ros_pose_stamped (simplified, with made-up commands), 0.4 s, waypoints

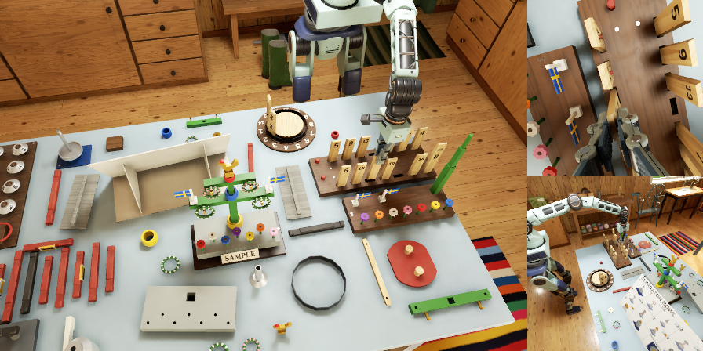R 718 -62 133, 0 0 -100, -100 1 0, 9. Base. Camera 1403 -585 1108, -57 12 -81, 20 98 0
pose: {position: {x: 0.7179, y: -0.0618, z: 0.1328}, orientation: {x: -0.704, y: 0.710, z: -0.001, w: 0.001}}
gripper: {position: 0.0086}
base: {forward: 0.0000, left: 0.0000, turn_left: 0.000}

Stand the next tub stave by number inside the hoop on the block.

pose: {position: {x: 0.7012, y: -0.0833, z: 0.2622}, orientation: {x: -0.763, y: 0.646, z: -0.002, w: -0.002}}
gripper: {position: 0.0000}
base: {forward: -0.0001, left: 0.0000, turn_left: 0.000}
